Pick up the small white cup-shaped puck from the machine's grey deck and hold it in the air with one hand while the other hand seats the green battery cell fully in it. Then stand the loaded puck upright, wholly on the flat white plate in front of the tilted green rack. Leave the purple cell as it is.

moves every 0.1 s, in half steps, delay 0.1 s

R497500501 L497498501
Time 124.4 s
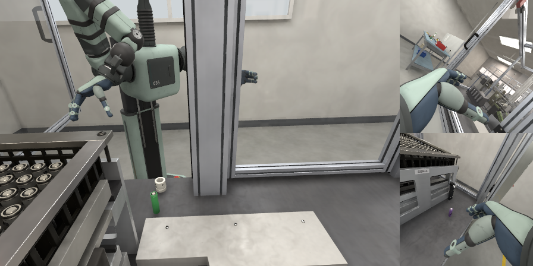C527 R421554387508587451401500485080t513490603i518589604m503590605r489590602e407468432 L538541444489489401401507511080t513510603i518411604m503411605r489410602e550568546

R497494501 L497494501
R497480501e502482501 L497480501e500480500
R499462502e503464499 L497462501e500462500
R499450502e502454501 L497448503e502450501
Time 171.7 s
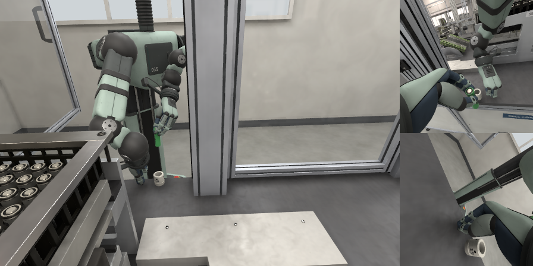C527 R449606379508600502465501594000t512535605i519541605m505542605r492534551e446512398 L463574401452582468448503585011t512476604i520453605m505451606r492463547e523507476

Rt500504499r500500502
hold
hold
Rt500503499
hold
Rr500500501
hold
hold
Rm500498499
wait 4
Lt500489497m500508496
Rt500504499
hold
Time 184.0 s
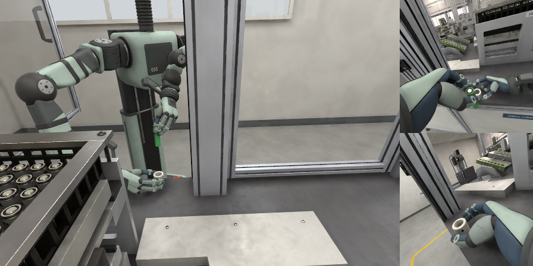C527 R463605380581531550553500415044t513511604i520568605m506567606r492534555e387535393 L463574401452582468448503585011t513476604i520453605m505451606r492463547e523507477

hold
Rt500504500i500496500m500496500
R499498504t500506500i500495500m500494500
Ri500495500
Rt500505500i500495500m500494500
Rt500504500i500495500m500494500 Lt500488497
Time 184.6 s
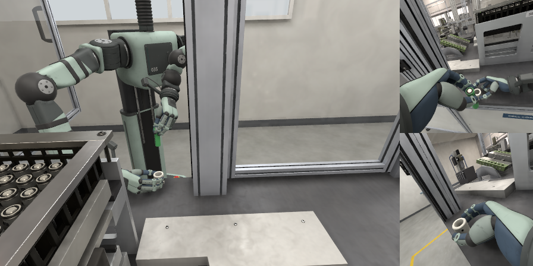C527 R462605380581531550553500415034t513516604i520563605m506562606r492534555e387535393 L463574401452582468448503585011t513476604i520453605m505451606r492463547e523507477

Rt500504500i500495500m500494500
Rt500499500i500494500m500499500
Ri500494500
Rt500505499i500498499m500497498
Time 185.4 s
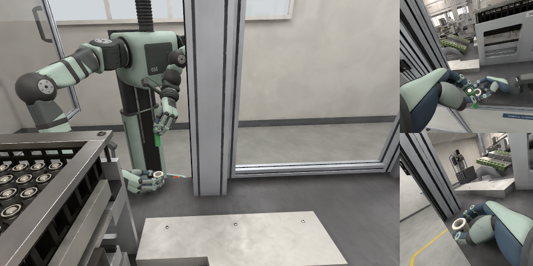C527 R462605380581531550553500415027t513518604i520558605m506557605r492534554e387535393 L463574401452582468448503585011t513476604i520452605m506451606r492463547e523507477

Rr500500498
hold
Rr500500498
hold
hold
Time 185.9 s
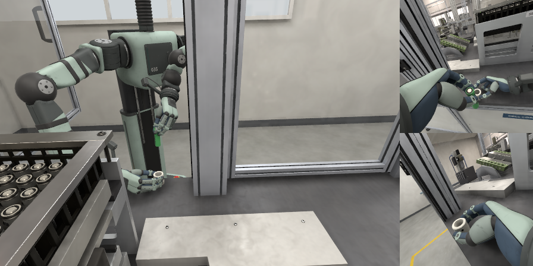C527 R462605380581531550553500415027t513518604i520558606m506558605r492534551e387535393 L463574401452582468448503585011t513476604i520452605m506451606r492463547e523507477

R499496502 L497500495
R496492501 L497500484
R492488498 L493502468501500498500
R489484494 L489504456
R485480493500502500500 L487508443501502496500
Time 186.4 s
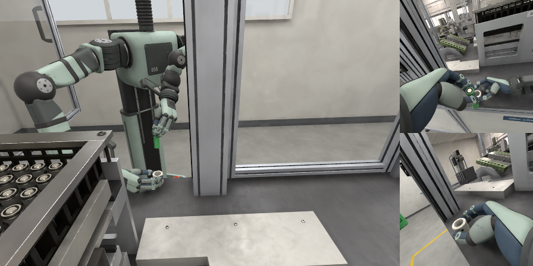C527 R462604380581531550553500415027t513518604i520558606m506558605r492534550e386534393 L463574397453582468448503585011t513476604i520452605m506451606r492463547e520508475

R483478493 L487508437
R483478493 L488506439501500498500i499503499m499509495
R487478494 L489504448499500497500t501487496i499504499m499510495
R490482497 L493502464499500497500t501485496i499505499
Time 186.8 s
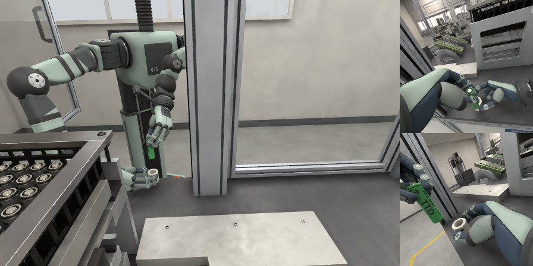C527 R459600378581531549552500414027t513518604i520558606m506558605r492534550e382531394 L460576384454584470449503586011t513476604i520452605m505451606r492463547e511511470

R496486499 L494502479t501484495m500510495
L499500491
Lt500487496
Lt499487496
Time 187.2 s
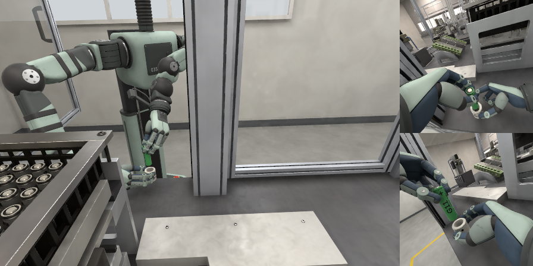C527 R457598377581531549552500414027t513518604i520558606m506558605r492534550e380529395 L459577378455584470449504586011t514476604i520453605m506452605r492463547e506513468

Li499504499
R499496504 L499500504m498509496
R498498506499502496500 L499510504e499518497
R498498508502502492500 L501520504e501528496
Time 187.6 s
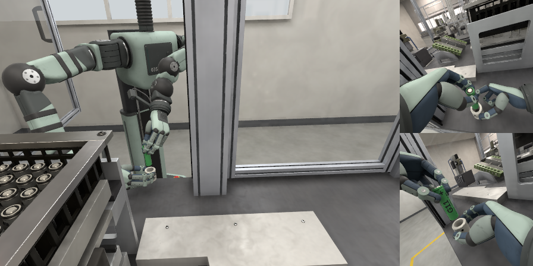C527 R457598377581531549552500415027t513518604i520558606m506558605r492534550e379529395 L459577378455584470449504586011t514476604i520453606m506452605r492463547e506513468

R500498506502500494500 L501516503t499489497i499503499m500508496
L501506503500500500500
R499498504
hold
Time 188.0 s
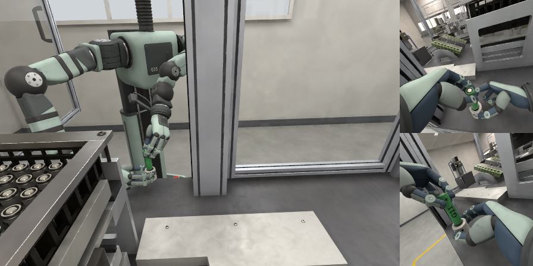C527 R457598377583528549551499414027t513518604i520558606m506558605r492534550e380530395 L459580378455584470449504586011t513476604i520453606m505451605r492463547e506516468

hold
hold
hold
L501502504
L501504504
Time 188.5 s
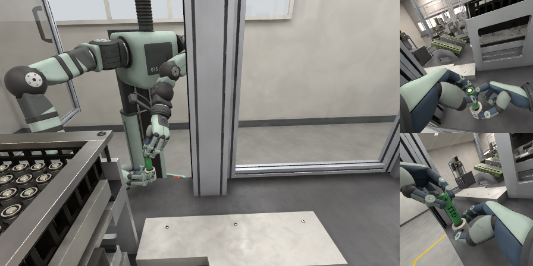C527 R457598377583528549551499414027t513518604i520558606m506558605r492534550e380531395 L459580378455584470449504586011t513476604i520453606m506451605r492463547e506516468

L501506504
L501504503
L499504502
L499506504
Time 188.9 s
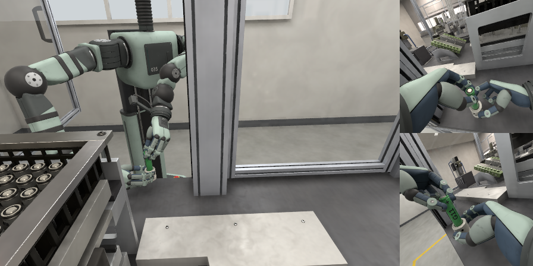C527 R457598377583528549551499414027t513518604i520558606m506558605r492534550e380531395 L459582378455584470449504586011t513476604i520453606m506451605r492463547e506517468

L501508504
L501508504e499514497
L501510503e499518497
L501510503e498518499
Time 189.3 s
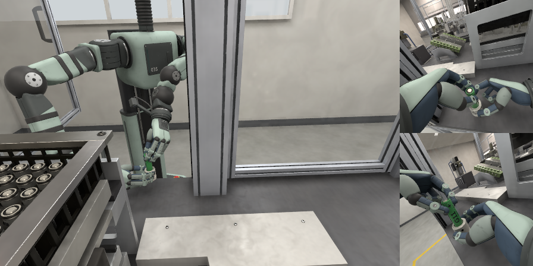C527 R457598377583528549551499414027t513518604i520558606m506558605r492534550e380531395 L459584378455584470449504586011t513476604i520453606m506451605r492463547e506519468

L501510503
L501508504
L501510504
L501510504
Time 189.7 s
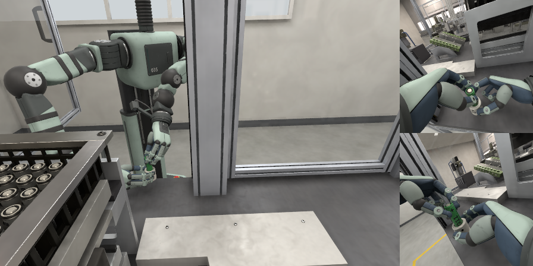C527 R457598377583527549551499414027t513518604i520558606m506558605r492534550e380531395 L459586378455584470449504586011t513476604i520453606m506451605r492463547e506521468

L501510504
L499508504
L499506502
Le498510499
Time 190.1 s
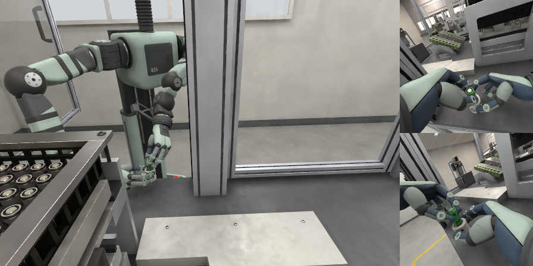C527 R457598377583528549551499414027t513518604i520558606m506558605r492534550e380531395 L459589378455584470449504586011t513476604i520453606m506451605r492463547e506523468

L501502504
hold
hold
Rt501506499i500497499m499496499r500501499
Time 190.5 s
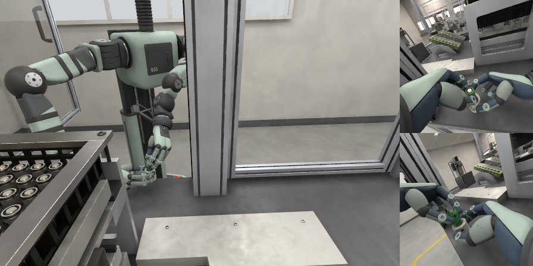C527 R457598377583528549551499414027t513518604i520558606m506558605r492534550e380531395 L459589378455584470449504586011t513476604i520453606m506451605r492463547e506524468

hold
hold
Lt499494498i500502499m500504498
Lt500501500i500501500m500501500
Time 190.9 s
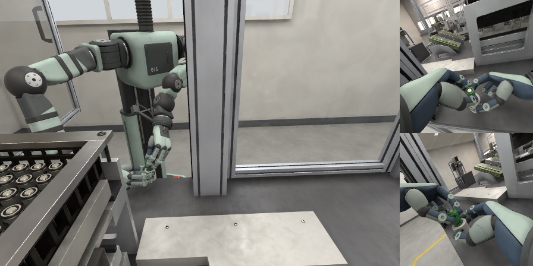C527 R457598377583528549551499414027t513518604i520558605m505557605r492535549e380531395 L459589378455584470449504586011t513476604i520453606m506451605r492463547e506524468

Li500499500m500499500
hold
Lt500501500i500498500m500499500
Li500498500m500499500
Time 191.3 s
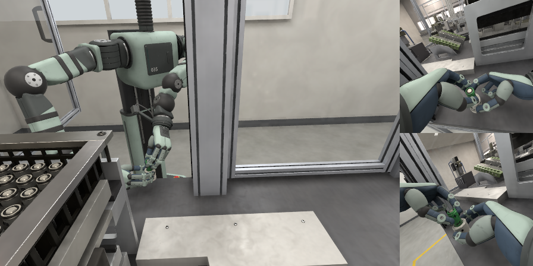C527 R457598377583528549551499414027t513518604i520558605m505557605r492535549e380531395 L459589378455584470449504586014t513478605i520452606m506450606r492463547e506524468

Lt500505500i500494500m500494500
Lt500507500i500489500m500490500r500501504
Lt500508500i500487500m500489500
Lt500505500i500491500r500501504
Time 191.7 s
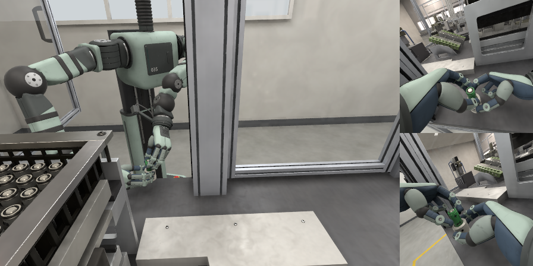C527 R457598377583528549551499414027t513518604i520558605m505557605r492535549e380531395 L459589378455584470449504586023t513481605i520446606m506445606r492464548e506524468

Lt500501500r500501504
Lt500499500r500501504
Lt500498500r500501503
Lr500501502
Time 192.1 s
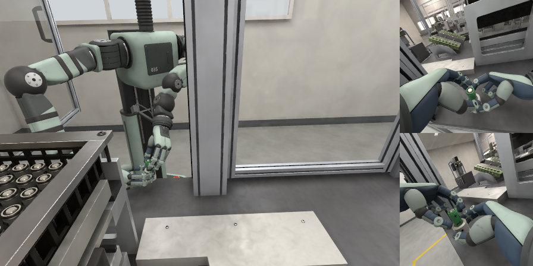C527 R457598377583528549551499414027t513518604i520558605m505557605r492535549e380531395 L459589378455584470449504586035t513485605i520438606m506437606r492465554e506524468

L501492504
L504482506
R500496500 L510468516
R500494494 L514458534
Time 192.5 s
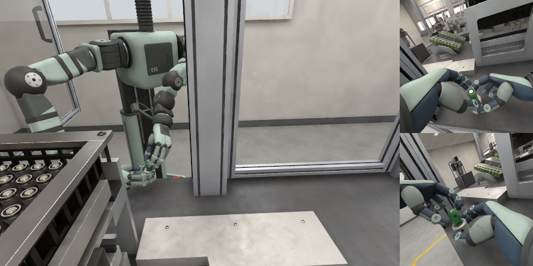C527 R457598377583528549551499414027t513518604i520558605m505557605r492535549e380531395 L460587379455584470449504586034t513484605i520437606m506437606r492466555e507523468

R504488487500502500500 L516452560
R509484478500506500500 L519454586
R517482468500510500500 L516460602e565472533
R524478457499516502500 L511470604
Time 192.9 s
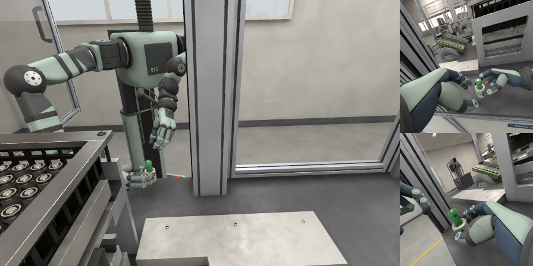C527 R458596373584527547549499413027t513518604i520558605m505557605r492535549e380530395 L463578392455584469449504586034t513484605i520437606m506437606r492466555e517515472

R536476448499524502500 L507480588
R544474441499530502500 L504488566
R554476437499536502500 L502494540
R565480435497542501500
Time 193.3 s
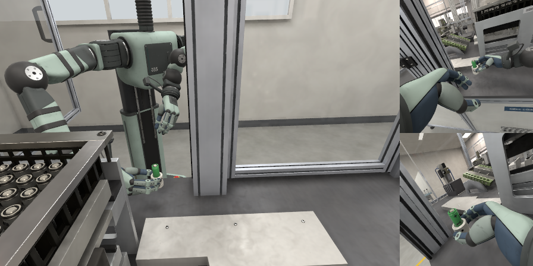C527 R467592361590529532533500406027t513518604i520558605m505557605r492535549e383528393 L464574408455584469449504586034t513484605i520437606m506437606r492466555e526511478

R570486434499546502500
R570492434499546502500
R564496437499544502500
R557506441499542502500
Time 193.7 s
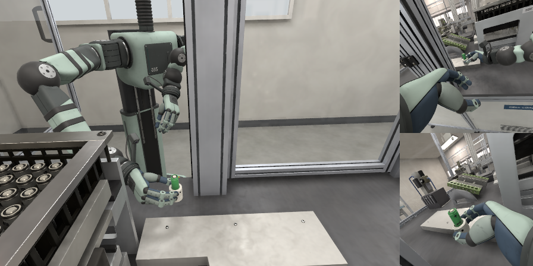C527 R481590346595530502502500400027t513518604i520558605m505557605r492535549e393527390 L464574409455584470449504586034t513484605i520437606m506437606r492466555e527511479

R545512445500538500500e565526494
R535516450500532500500 L499498504
R522516459499526502500
R514514469499520502500
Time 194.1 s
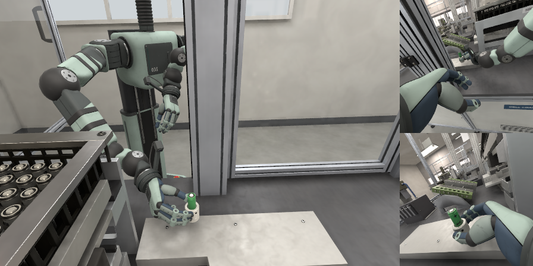C527 R490593333593530478477499403027t513518604i520558605m505557605r492535549e406531389 L464574409455584470449504586034t513484605i520437606m506437606r492466555e527510479

R505512478499516502500
R500508487500510500500
R499504496500506500500
R500500500
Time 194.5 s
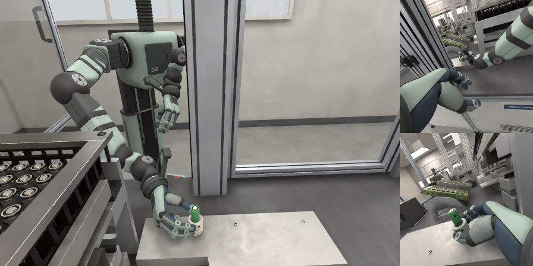C527 R491595328590531469468499405027t513518604i520558605m505557605r492535549e412534389 L464574409455584470449504586034t513484605i520437606m506437606r492466555e527510479

hold
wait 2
R499500504t499506499
R499502502
R499506502
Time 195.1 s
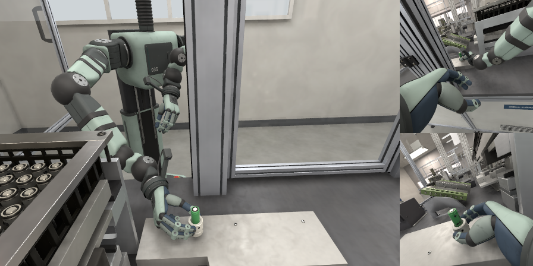C527 R491596328590531469467499405027t513518604i520558605m505557605r492535549e412535389 L464574409455584470449504586034t513484605i520437606m506437606r492466555e527510479

R499506504
R501506504
hold
R499500504
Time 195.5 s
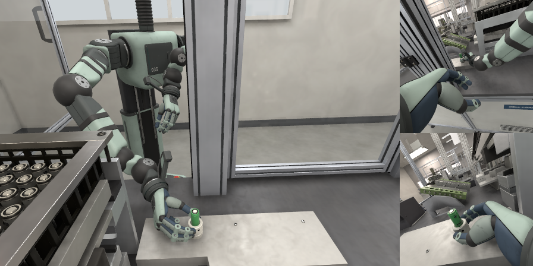C527 R491597328590531469467499405027t512518604i520557605m505557605r492535549e413536390 L464574409455584470449504586034t513484605i520437606m506437606r492466555e527510479

R499496504t501506499
hold
R499496502
hold
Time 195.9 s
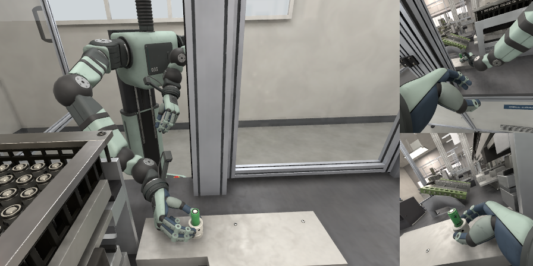C527 R491597328590531469468499405027t512517604i520557605m505557605r492535549e413536390 L464574409455584470449504586034t513484605i520437606m506437606r492466555e527510479

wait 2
Rt501503500i500499500m500498500
Rt501500500i500499500m500499500
Rt500499500i500501500m500501500
Ri500501500
Rt500499500i500502500m500502500
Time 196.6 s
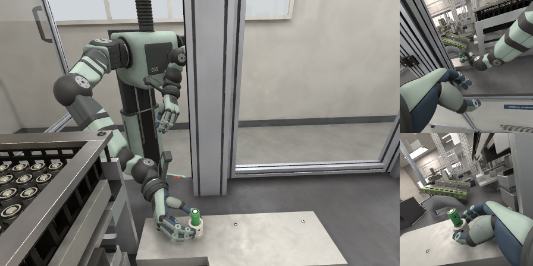C527 R491597328590531469467499405029t512516604i520558605m505558606r492535549e413536390 L464574409455584470449504586034t513484605i520437606m506437606r492466555e527510479

Rt500499500i500502500
Rt500495500i500505500m500505500
Rt500493500i500509500m500509500r500499503
Rt500495500r500499504
Rr500499505
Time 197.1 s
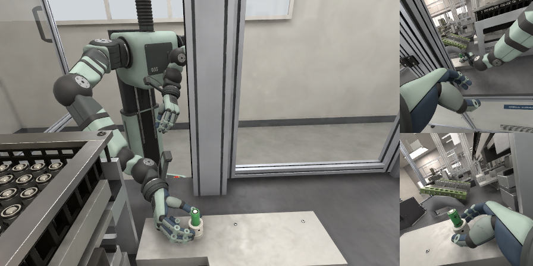C527 R491597328590531469467499405041t512511604i520565606m505565606r492535550e413536390 L464574409455584470449504586034t513484605i520437606m506437606r492466555e527510479

hold
Rr500500502
R499492504r500500501
R499480504r500500501
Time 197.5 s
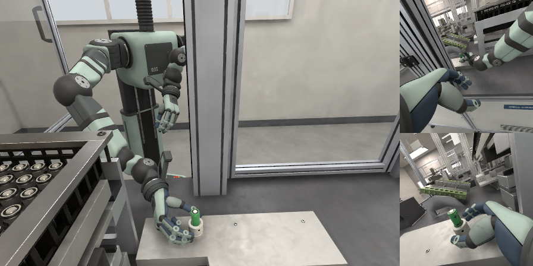C527 R491597328590531469467499405046t512510604i520568605m505568606r492534555e413536390 L464574409455584470449504586034t513484605i520437606m506437606r492466555e527510479

R497462503
R496440505
R489428515
R480422529
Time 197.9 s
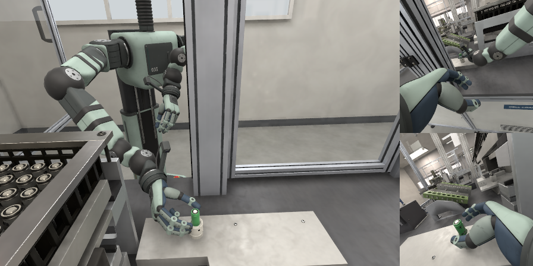C527 R491588328590530469467499406046t512509604i520568605m505568606r492534555e409531389 L464574409455584470449504586034t513484605i520437606m506437606r492466555e527510479

R467430550
R456444570
R450460583
R450472585
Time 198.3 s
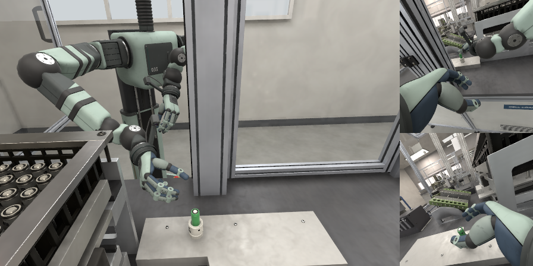C527 R483576339590531469467499406046t512509604i520568605m505568606r492534555e396522389 L464574409455584470449504586034t513484605i520437606m506437606r492466555e527510479

R458482573
R470490553
R483494532
hold
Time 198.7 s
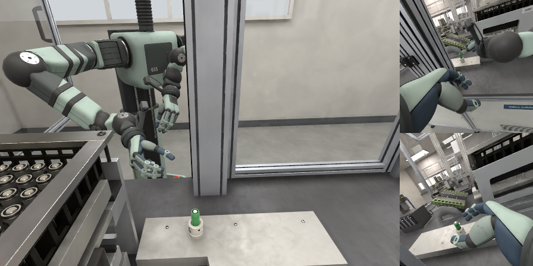C527 R475572352590531469467499406046t512509604i520568605m505568606r492534555e385522392 L464574409455584470449504586034t513484605i520437606m506437606r492466555e527511479

R498500506
hold
hold
hold
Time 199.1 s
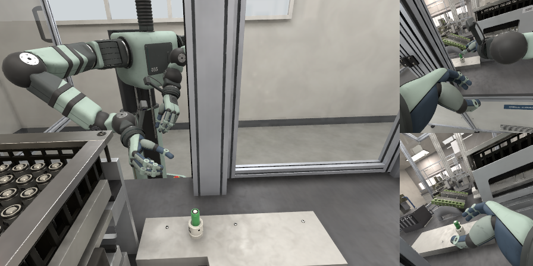C527 R475572353590531469467500405046t512509604i520568605m505568606r492534555e385522392 L464574409455584470449504586034t513484605i520437606m506437606r492466555e527511479

hold
hold
hold
hold
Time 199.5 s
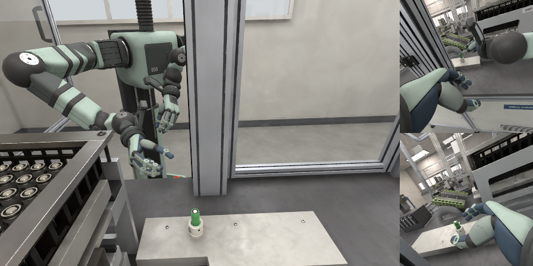C527 R475572353590531469467499405046t512509604i520568605m505568606r492534555e385522392 L464574409455584470449504586034t513484605i520437606m506437606r492466555e527511479

hold
hold
